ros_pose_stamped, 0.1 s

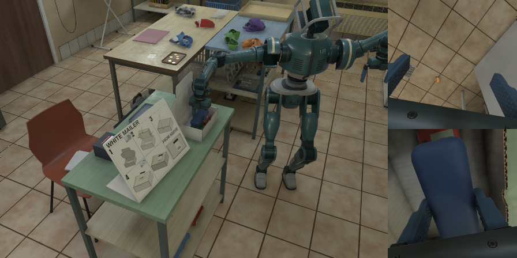R 414 -620 929, -1 0 -100, 36 93 0, 56. L 343 279 1145, 0 0 -100, 0 100 0, 110. Base. Camera 1878 -580 1964, -79 -4 -61, -5 100 0
right_pose: {position: {x: 0.4139, y: -0.6203, z: 0.9292}, orientation: {x: -0.183, y: -0.983, z: 0.001, w: 0.005}}
right_gripper: {position: 0.0555}
left_pose: {position: {x: 0.3429, y: 0.2790, z: 1.1447}, orientation: {x: 0.000, y: 1.000, z: 0.000, w: 0.000}}
left_gripper: {position: 0.1100}
base: {forward: 0.0000, left: 0.0000, turn_left: 0.000}

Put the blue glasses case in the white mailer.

right_pose: {position: {x: 0.4141, y: -0.6203, z: 0.9092}, orientation: {x: -0.182, y: -0.983, z: 0.003, w: 0.005}}
right_gripper: {position: 0.0471}
left_pose: {position: {x: 0.3430, y: 0.2793, z: 1.1445}, orientation: {x: 0.000, y: 1.000, z: 0.000, w: 0.000}}
base: {forward: 0.0000, left: -0.0001, turn_left: 0.000}
